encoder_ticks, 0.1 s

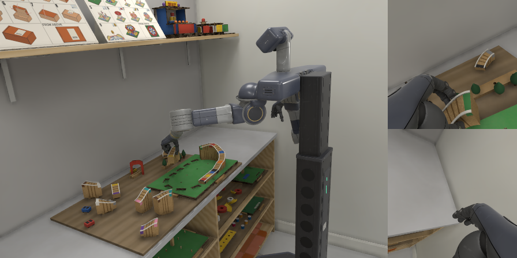R joints 88 29 -26 116 29 -104 -10, 299 -522 173, 0 0 -100, 83 -56 0, 96, tips 15 -12 123, 21 106 124, 4 106 125, -13 107 122, -28 104 102. L joints 45 88 -107 88 56 -45 75, 599 186 120, 4 -22 -97, -98 -18 0, 31, tips 16 -23 124, 24 -68 126, 7 -69 125, -10 -43 56, -22 -42 51. Torso joints 638. Base. Camera -551 1346 725, 62 -73 -28, -78 -63 -8
3052,2376,1748,3366,2375,864,1935,96,15,-12,123,21,106,124,4,106,125,-13,107,122,-28,104,102,2564,3051,836,3050,2686,1533,2905,31,16,-23,124,24,-68,126,7,-69,125,-10,-43,56,-22,-42,51,638,0,0,2048

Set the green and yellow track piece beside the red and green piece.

3052,2376,1747,3366,2375,864,1934,96,15,-12,123,21,106,124,4,106,125,-13,107,122,-28,104,102,2541,3058,831,3054,2741,1577,2815,16,17,-38,121,23,-60,124,6,-63,123,-10,-43,56,-21,-41,52,638,0,0,2048
